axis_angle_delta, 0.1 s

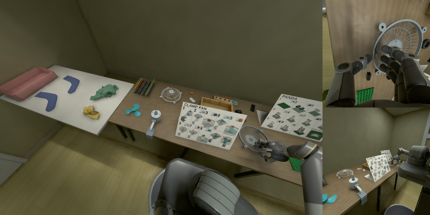R 447 -416 69, 31 4 -95, 94 13 31, 24, tips 0 -25 175, 30 22 178, 0 22 178, -30 23 178. Base. Camera 11 180 852, 58 20 -79, 32 -95 0

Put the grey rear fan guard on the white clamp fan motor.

position: -0.1 0.0 -0.3; rotation: -0.71 0.70 0.05 0.1; gripper: 1.9; thumb: 0.0 0.0 0.1; index: 0.0 0.0 0.1; middle: 0.0 0.0 0.1; ring: 0.0 0.0 0.1
base: 0.0 0.0 0.0
